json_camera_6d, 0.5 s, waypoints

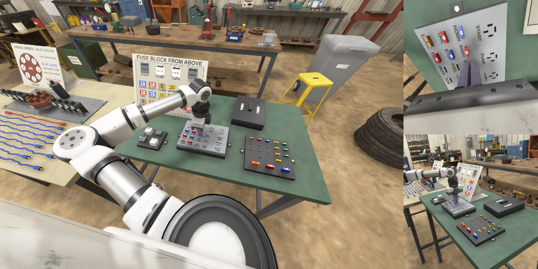R -6 -11 640, 0 63 77, 24 -75 61, 4. Base. Camera 542, 0 -64 -77
{"arm": {"position": [-0.006, -0.011, 0.640], "rotation": [-0.971, -0.185, 0.153, 0.240, -0.752, 0.613], "gripper": 0.004}, "base": [0.000, 0.000, 0.000]}

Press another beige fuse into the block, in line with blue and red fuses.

{"arm": {"position": [-0.006, -0.009, 0.642], "rotation": [-0.971, -0.185, 0.154, 0.241, -0.749, 0.617], "gripper": 0.000}, "base": [0.000, 0.000, 0.000]}
